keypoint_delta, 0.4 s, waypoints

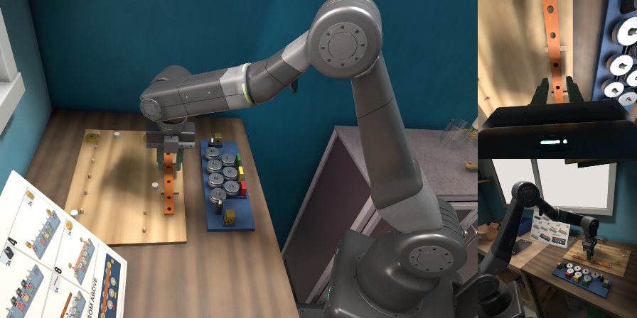R -77 599 649, 0 100 0, 99 0 17, 33. Base. Camera 1509, 11 64 76, 99 -17 0

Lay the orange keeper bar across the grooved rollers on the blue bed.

R500526500 B500500500
